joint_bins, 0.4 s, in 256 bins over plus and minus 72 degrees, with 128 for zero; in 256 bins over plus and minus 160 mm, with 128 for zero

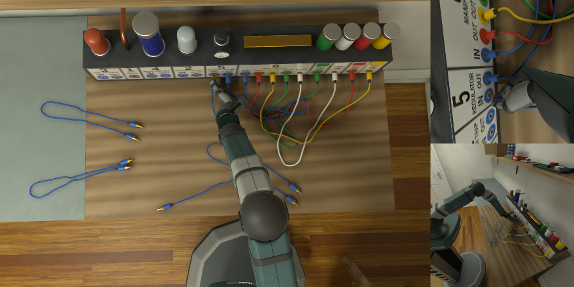R joints -24 60 91 -17 145, 710 298 49, 70 69 -19, 18 -43 -89, 3, tips 19 35 125, 15 60 126, 7 45 62. Torso joints 710. Base. Camera 366 235 1276, 13 2 -99, 19 -98 1

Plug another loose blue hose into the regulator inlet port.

129 130 128 120 110 0 126 131 127 130 125 126 128 128 128 128 128 128 128
